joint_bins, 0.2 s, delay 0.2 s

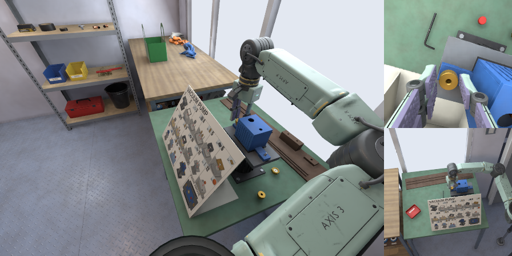R joints 67 105 -79 89 -75 101 -103, 728 -186 198, 0 0 -100, -79 -61 0, 31. Torso joints 609. Base. Head 0 42. Camera 240 0 585, 74 0 -67, 0 -100 0

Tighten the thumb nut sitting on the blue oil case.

127 122 134 128 123 133 40 66 128 128 128 128 128 128
